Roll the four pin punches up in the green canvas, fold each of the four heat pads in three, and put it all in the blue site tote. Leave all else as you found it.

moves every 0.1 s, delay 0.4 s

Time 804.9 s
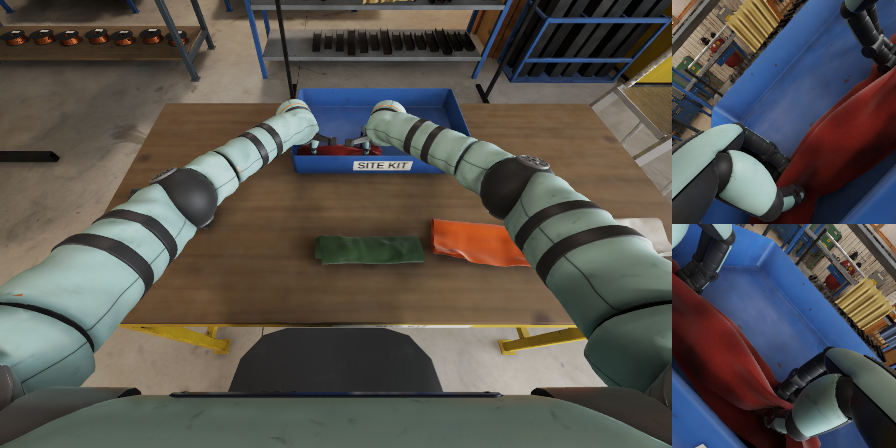C559 R521632391497600502495498600002t513530605i519544605m503547604e564571307 L484632392504600502495502400002t513470603i518454604m503455604e442575306 E500555

Rt500485500i499518501m500519501 Lt500513501i500484501m500484501
Rt500479500i500521500m500517501 Lt500518501i500481501m500481501
Rt500478500i500519499m500514500 Lt500518501i500482500
Rt500488500i500513499m500508500 Lt500510501i500491500m500492500
Lt500504500
Ri500503500
Lm500499500
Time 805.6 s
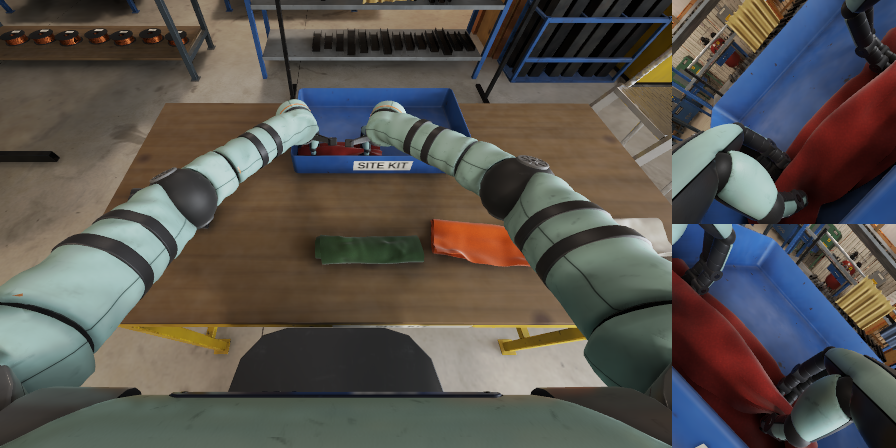C559 R521632391497600502495498600026t513521605i518557606m503561605e564571307 L484632392504600502495502400023t513478604i518443606m503442605e442575306 E500555

hold
hold
hold
hold
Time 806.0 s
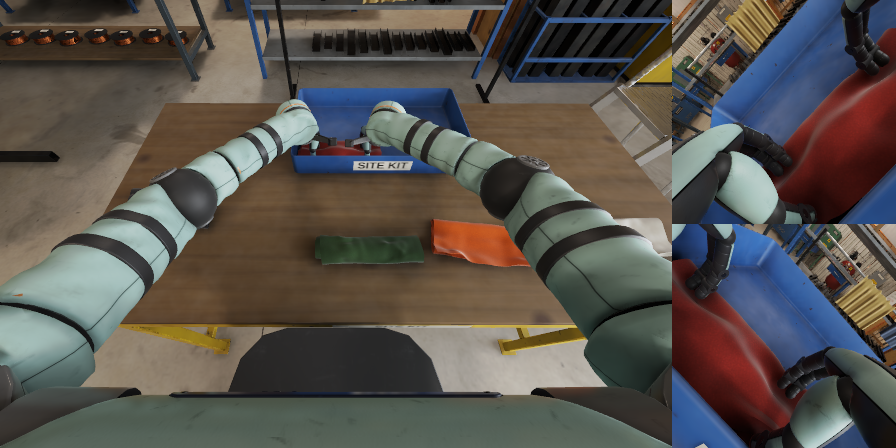C559 R521632391497600502495498600048t512509605i518570605m503569605e564571307 L484632392504600502495502400041t513488604i518433606m503433605e442575306 E500555

hold
R500493499 L500493498
R501487499499500501500 L501487498
R501482499e503490503 L501482498
R500479498500500500500e504488504 L500479498
R500477498 L499477498
R501476498 L499477498
R500476497 L499476497e495489504
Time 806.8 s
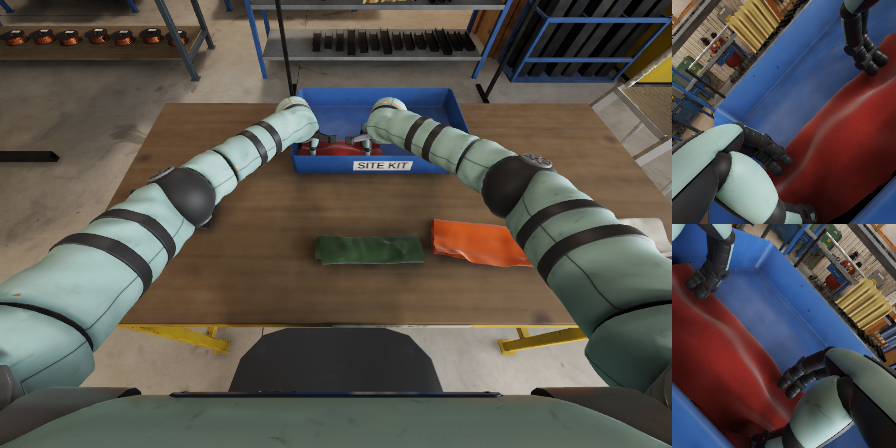C559 R521630391496600501495499600048t512509605i518570605m503569605e565570307 L484630392504600502495502400041t513488604i518433606m503433605e441575306 E500555

R499476495 L499476495e493489504
R498478493 L499478493
R499481491 L498481491
R498483488 L497484488
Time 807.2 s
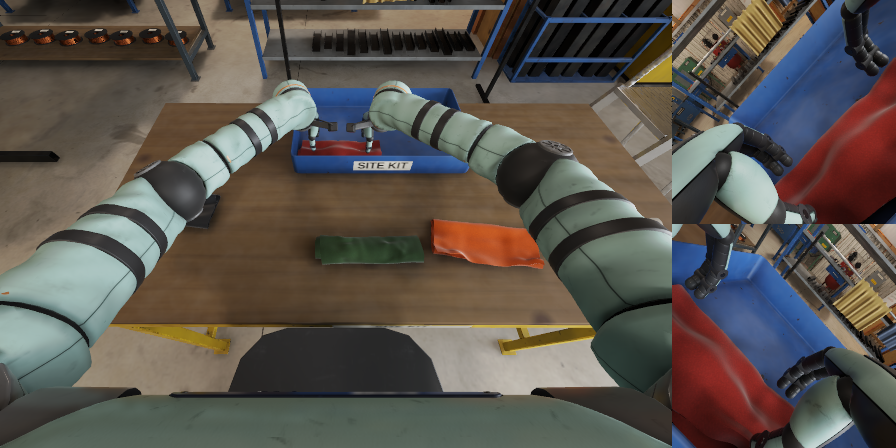C559 R521621391496600501495498600048t512509605i518570605m503569605e569565308 L484621392504600502495502400041t513488604i518433606m503433605e438572307 E500555

R498486486 L497487485
R497489482 L496489482
R496491480 L496491480
R496493480 L496492480
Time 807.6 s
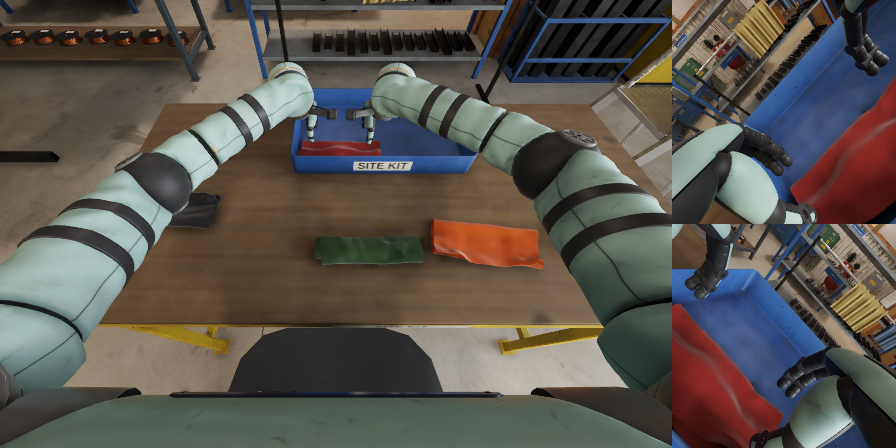C559 R520612389496600501495498600048t512509605i518570605m503569605e573561308 L484612390504600502495502400042t513488604i518433606m503433605e433569308 E500555

R497495481 L496495481
R497497485 L498497485
R498498489 L498498489
R499499493 L499499493
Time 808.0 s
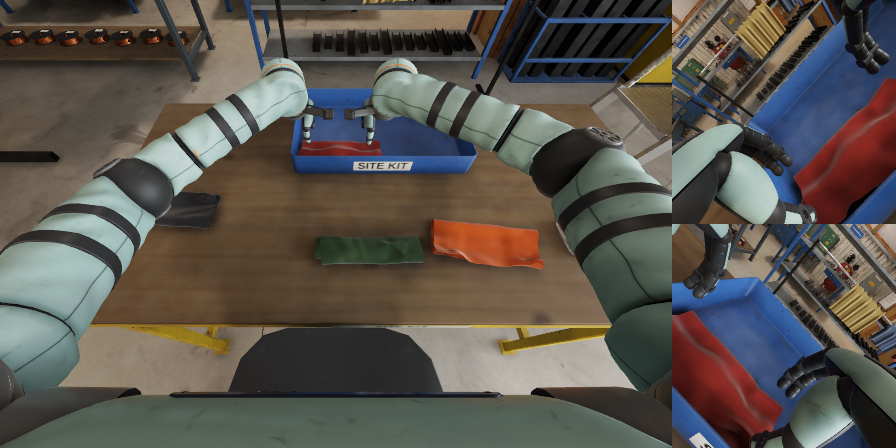C559 R519607382496600502495498600048t512509605i518570605m503569605e578560307 L482607383504600502495502400042t513488604i518433606m503433605e426571306 E500555

hold
hold
R500498499 L500498499
hold
